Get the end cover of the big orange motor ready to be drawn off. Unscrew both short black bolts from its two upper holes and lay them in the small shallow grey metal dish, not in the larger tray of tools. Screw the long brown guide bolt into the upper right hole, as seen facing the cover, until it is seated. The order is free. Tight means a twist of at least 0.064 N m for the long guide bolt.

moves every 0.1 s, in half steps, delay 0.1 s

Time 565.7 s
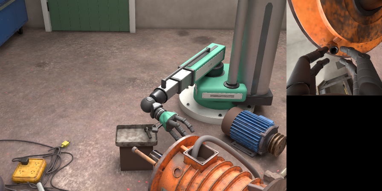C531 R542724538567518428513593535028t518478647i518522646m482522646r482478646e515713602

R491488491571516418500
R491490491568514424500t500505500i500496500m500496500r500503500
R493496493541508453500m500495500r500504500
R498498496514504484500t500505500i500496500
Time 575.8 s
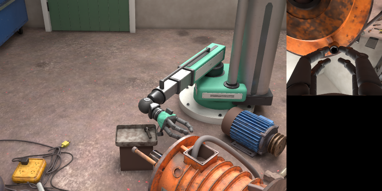C531 R540721536568513428566531568021t519481646i518519647m482517647r482482646e513713601

Ri500501500m500495500r500504501
R500500498m500496500r500504501
Rr500504500
Rt500509497i500486495m500487494r500512494
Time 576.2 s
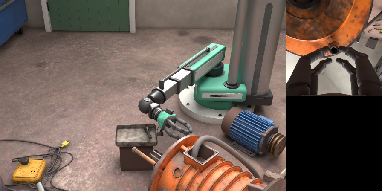C531 R540721536568513428566531568023t519480646i518519647m482511647r482487647e513713601

Rt500519493i500473488m500475487r500524487
Rt500525488i500464480m500468479r500530480
R500500502496500504500i500466481m500473482r500527483
R505504506470494534500i500465481
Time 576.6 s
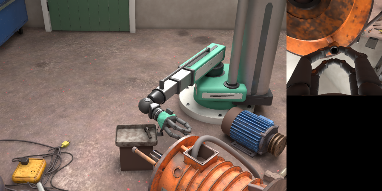C531 R540721536568513428566531568017t518483646i518516646m482504644r482494644e513713601

R507508509443488565500t500523489
R507510511432484580500
R507512509429482582500
R505514508429480582500
